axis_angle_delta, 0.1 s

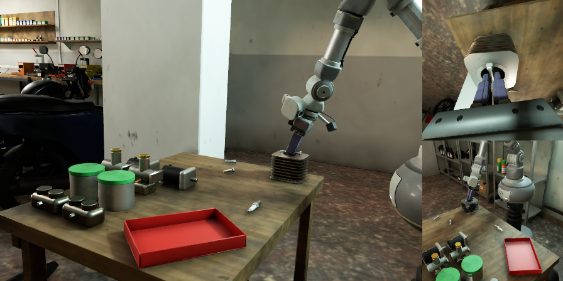R 477 -24 104, 34 -9 -94, -2 99 -10, 11. Camera 155 1111 356, 48 -86 -20, -87 -49 4

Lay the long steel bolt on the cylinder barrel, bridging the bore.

position: 0.0 0.0 0.0; gripper: 3.1
